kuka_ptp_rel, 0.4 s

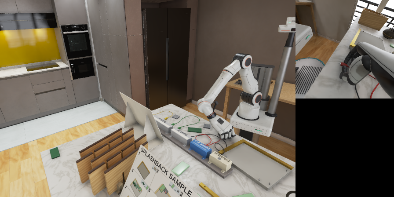R joints 28 24 113 8 87 -139, 427 -71 -3, -33 9 -94, 29 96 -1, 0, tips 25 51 154, 26 81 156, 9 62 97, -14 57 87, -29 57 78. Torso joints 491. Base. Camera 1623 164 795, -72 -57 -40, -60 80 -4

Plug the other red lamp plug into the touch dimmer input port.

PTP_REL {A1 0.15, A2 -2.39, A3 -0.27, A4 -1.10, A5 2.54, A6 0.89}
SET_thumb({thumb_x -1.3, thumb_y -8.7, thumb_z 5.3})
SET_index({index_x -2.3, index_y 7.6, index_z 6.0})
SET_middle({middle_x 0.1, middle_y 0.1, middle_z -5.5})
SET_ring({ring_x -0.7, ring_y 1.2, ring_z -5.0})
SET_little({little_x -1.0, little_y 1.7, little_z -4.4})
